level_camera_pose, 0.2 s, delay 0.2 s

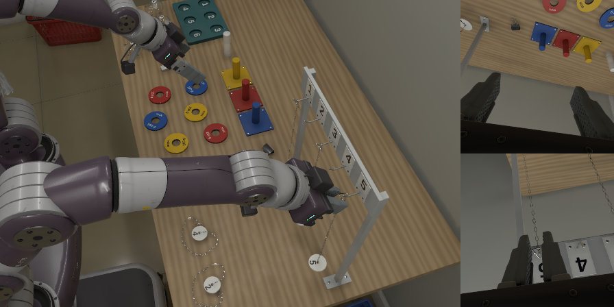R 162 673 355, 67 71 21, -30 0 95, 17. L -114 723 750, 51 83 23, -40 -1 92, 94. Camera 1875, -2 83 56, 100 3 0
R540668339567571521470500595017 L471681437551583523460499592094

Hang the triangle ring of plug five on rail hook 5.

R543670339567571521470500595016 L471681437551583523460499592093
